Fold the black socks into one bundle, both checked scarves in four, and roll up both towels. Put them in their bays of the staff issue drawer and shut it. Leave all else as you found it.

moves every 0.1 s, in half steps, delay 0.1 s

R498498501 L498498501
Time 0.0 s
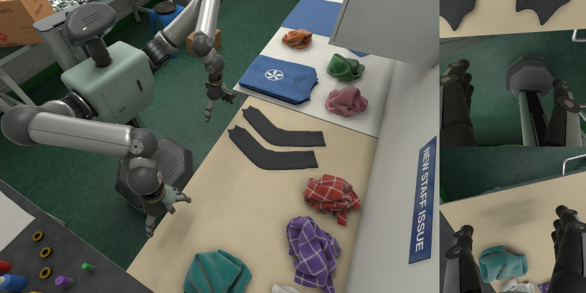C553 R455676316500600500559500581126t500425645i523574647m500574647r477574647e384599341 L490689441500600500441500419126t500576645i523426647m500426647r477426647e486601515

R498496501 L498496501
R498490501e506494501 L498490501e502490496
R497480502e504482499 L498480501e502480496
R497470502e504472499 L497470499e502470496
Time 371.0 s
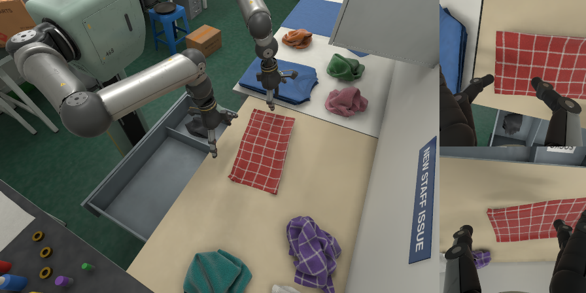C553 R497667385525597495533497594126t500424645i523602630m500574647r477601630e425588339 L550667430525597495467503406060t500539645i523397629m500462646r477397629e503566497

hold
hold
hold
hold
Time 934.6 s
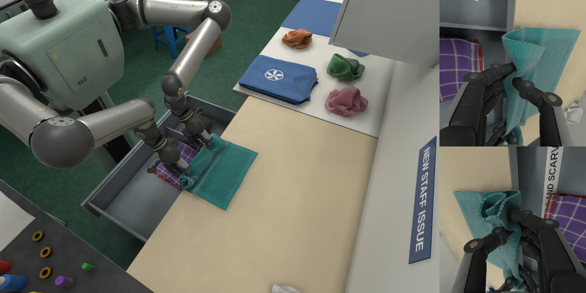C553 R461693362543588479423547543003t500493642i523502644m500514647r477506645e422586318 L479693392541588476578453459004t500508642i523494644m500486646r477492645e493595458

R508488494512500518500t500517491m500483494 L508488498510500519500
R508488494509498518500 L508488498510500519500
R508488494509498518500 L508488498510500519500
R508490494510500519500 L508490498509500518500t500483491
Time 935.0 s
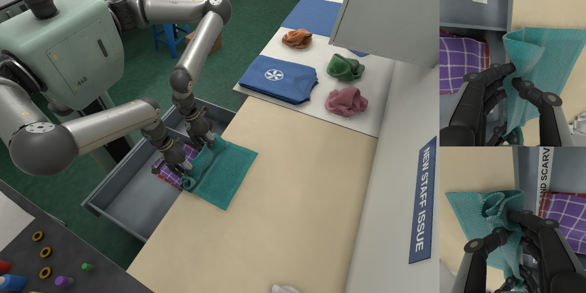C553 R463691361530594487417533545003t500494642i523502644m500514648r477506645e418584313 L481691391527595483584468456004t500508642i523494644m500486647r477492645e493592462

R508492494510500519500i500495498r500491496e492488493 L510492497510500519500
R507494492510500519500e496492497 L510494497510500519500r500509496
R507492492511500521500m500482493 L511494499510500519500
R507494492511500521500 L510494497511500521500
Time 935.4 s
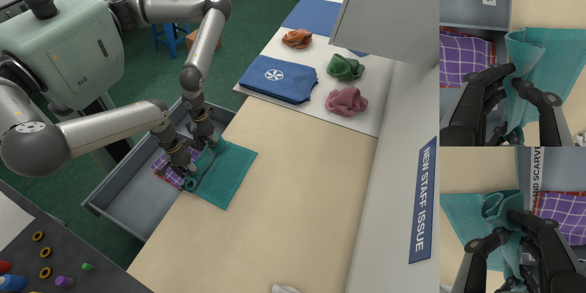C553 R465689360517598495413517547003t500494642i523502644m500514648r477506645e416582311 L483689390514599490587483454004t500507642i523494644m500486647r477492645e493591462

R508496494511500521500 L510494497511500521500e497490481
R508496494511500521500t500517491 L512494498511500521500i500507497e496482480
R508496494511500521500 L512496498511500521500e495478473
R507496492510500522500 L512496498513500520500
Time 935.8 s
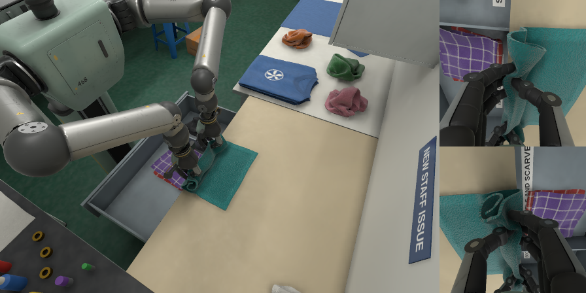C553 R467688359501600503412499547003t500494642i523502644m500515648r477506645e417582312 L485689389498600498588501453003t500507642i523494644m500485647r477492645e493588459

R507498492509500520500 L514496497512500518500
R505502493510500519500 L511500499510500519500m500516494e492500464
R503500494507500512500 L506498499507500512500t500484491e494492476
hold
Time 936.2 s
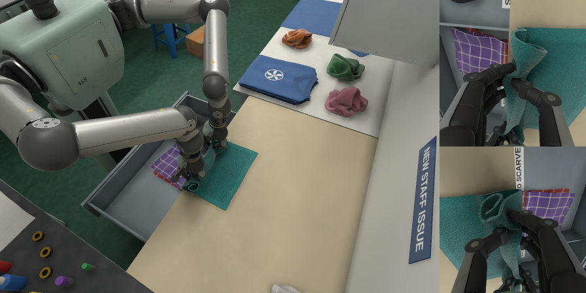C553 R469688358487599511413483546003t500495642i523502644m500515648r477506645e420584315 L487688388484598505586517453003t500506642i523494644m500485647r477491645e491587452

R495498498
hold
hold
hold
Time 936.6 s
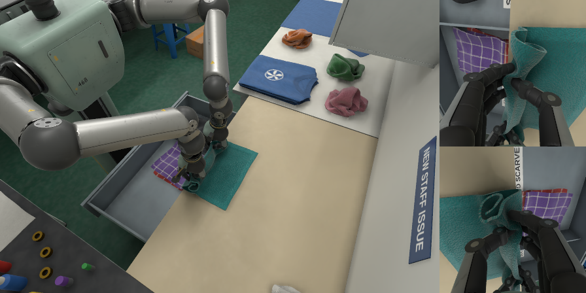C553 R469688358486598511413483546003t500495642i523502644m500515648r477506645e420584316 L487688388483598506586518453003t500506642i523494644m500485647r477491645e491586451

Le497490490
Le492466486
Le488456477
Le485454476
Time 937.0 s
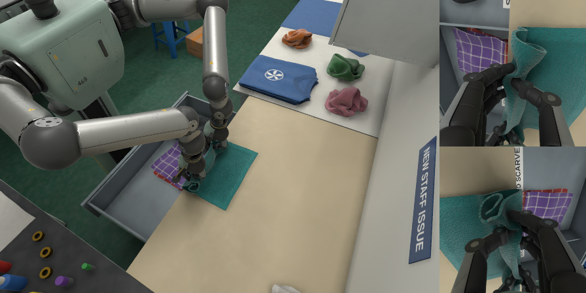C553 R469688358486598511413483546003t500495642i523502644m500515648r477506645e420584316 L487688388483598506586518453003t500506642i523494644m500485647r477491645e490582450

Le481452474
Le480458470
L502498504500498500500e479460473
R496496497501500506500 L502496504502498504500e485478476
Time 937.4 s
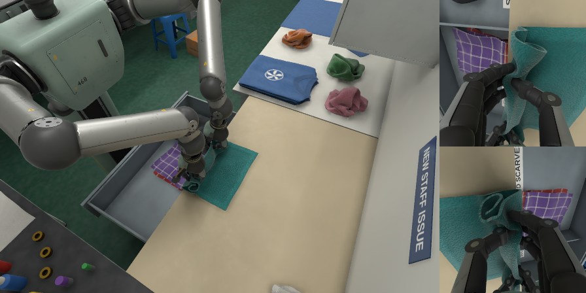C553 R469688358486598511413483546003t500495642i523502644m500515648r477506645e420584316 L487688388483598506586518453003t500506642i523494644m500485647r477491645e487572445

R499492498504500512500 L504492503505500509500e494504480
R501492497507500512500 L506490503508500511500
R502492499508500514500 L506488503509498513500
R499490498506500515500 L506488503508500514500
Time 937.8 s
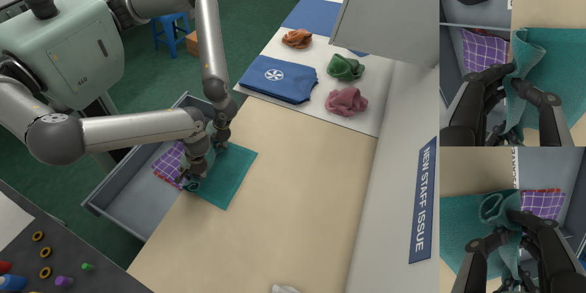C553 R470686358479597515414475545003t500495642i523502644m500515648r477506645e422584318 L488686388476597510585526454003t500506642i523494644m500485647r477491645e484570441

R497490499506500515500 L505488504508500514500
R497490499508500516500e522500538 L504488503508500514500
R497490499510500519500e528494553 L504488503511500517500
R500490500510500519500r500490496 L505490504511500517500
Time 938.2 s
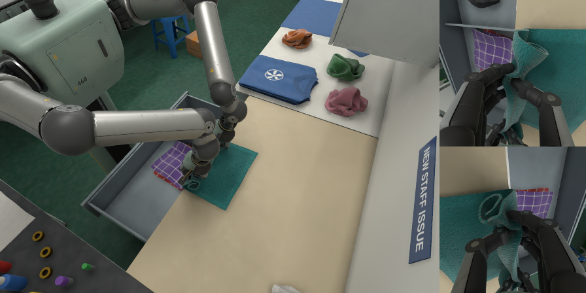C553 R470684358468592521418462543002t500495642i523502644m500515648r477506645e426584324 L489684388466593515581538455003t500506642i523494644m500485647r477491645e483571437

R500492500510500519500m500480492 L506490503509500518500
R498494501508500514500 L504492503507498512500
R497496499i500495497 L501496502505498504500
R495498498499500503500
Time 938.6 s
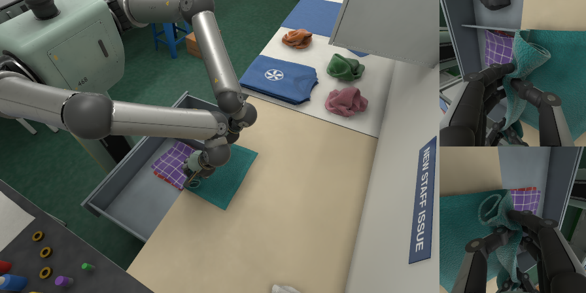C553 R471682358458587526423450540002t500495642i523502644m500515649r477505646e431585335 L490682388456587520576549458003t500506641i523494644m500485648r477491646e480575429

L497498504
Ri500495498
hold
Re503498510
hold
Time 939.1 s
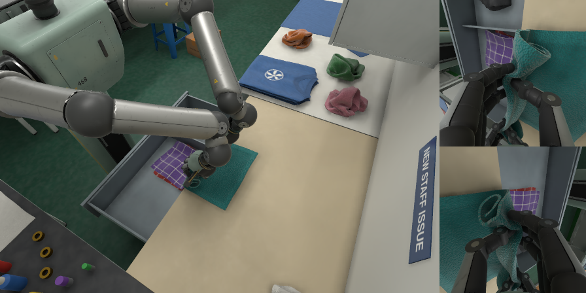C553 R471682358457586526423450540002t500495642i523501644m500515649r477505646e432585336 L489682388456587521576549458003t500506641i523494644m500485648r477491646e480575429

R496498500e502488508
R496500500e501484506
R495504498e502496508 L500504504
R496510500e505512509 L500508504
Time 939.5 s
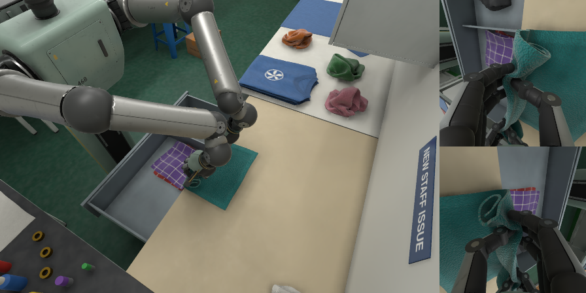C553 R471682358457586526423450540002t500495642i523501644m500515649r477505646e431582337 L489682388456587521576549458003t500506641i523494644m500485648r477491646e480575429

R497512499501500502500e508520511 L502510504
R497510499 L502510504
R496510500499500503500 L502510504
R495512498499500503500 L500510504
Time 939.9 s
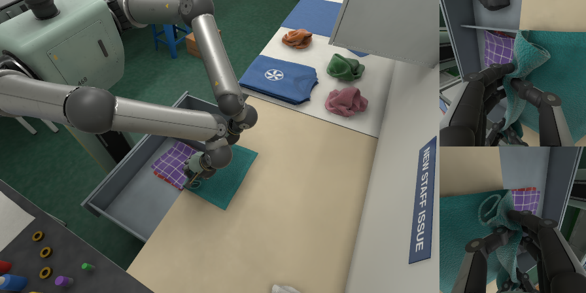C553 R471684358456586527424449539002t500495642i523501644m500515649r477505646e432584338 L490684388456587521576549458003t500506641i523494644m500485648r477491646e480576428

R495512498501500502500 L501508502
R496510500501500502500 L503508501
R496508497 L504508503
R498508496497502499500 L504508503499500498500
